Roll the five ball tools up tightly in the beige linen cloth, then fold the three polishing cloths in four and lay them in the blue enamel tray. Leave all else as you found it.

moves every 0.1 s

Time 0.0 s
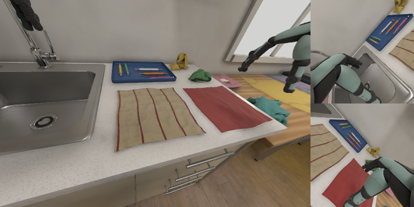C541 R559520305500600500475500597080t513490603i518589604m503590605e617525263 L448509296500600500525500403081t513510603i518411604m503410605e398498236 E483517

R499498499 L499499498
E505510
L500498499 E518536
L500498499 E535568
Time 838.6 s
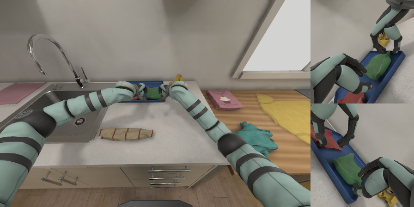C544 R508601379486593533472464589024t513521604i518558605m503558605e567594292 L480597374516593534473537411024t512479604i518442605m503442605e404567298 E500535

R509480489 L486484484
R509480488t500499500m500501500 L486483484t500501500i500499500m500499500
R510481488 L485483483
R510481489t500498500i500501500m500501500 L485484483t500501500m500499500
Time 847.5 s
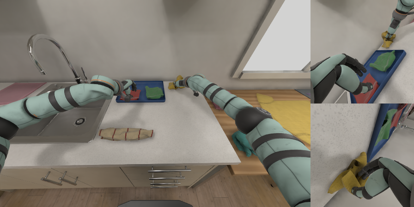C544 R544601411531544584405522524030t512518604i518560605m503560605e574569301 L468584361516593533473537411027t512480604i518441605m503440605e389558290 E500535

R502501502
hold
hold
Rt500502500i500498500m500498500
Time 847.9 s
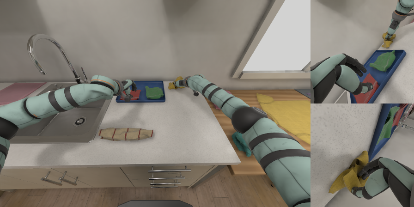C544 R544602413531544584405522524030t512518604i518560605m503560605e573569302 L468584361516593533473537411027t512480604i518441605m503440605e389558290 E500535

Ri500499500m500499500
Rt501507499i500497499m500498499
Rt501500500i500501500m500500501
Rt500503500i500498500m500499500
Rt500499501i500501501
hold
Rt500504500i500498500m500497500
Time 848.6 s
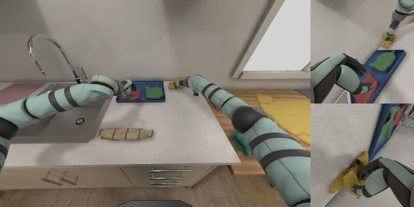C544 R544602413531544584405522524024t513522604i518559605m503558605e573569302 L468584361516593533473537411027t512480604i518441605m503440605e389558290 E500535

Rt501509498i500494499m500496500
Rt501510497i500493498m500495499
Rt500499500i500498500m500498500
Rt499498501
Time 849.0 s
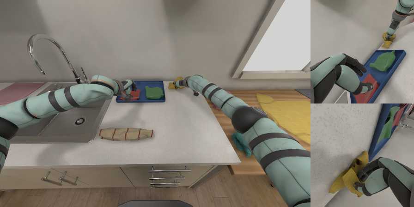C544 R544602413531544584405522524011t514529603i518553604m503554604e573569302 L468584361516593533473537411027t512480604i518441605m503440605e389558290 E500535

Rt500502500i500499500
Rt500508498i500495499m500498499
Rt500499501i500500501m500498501
Rt499497501i500502501m500500501
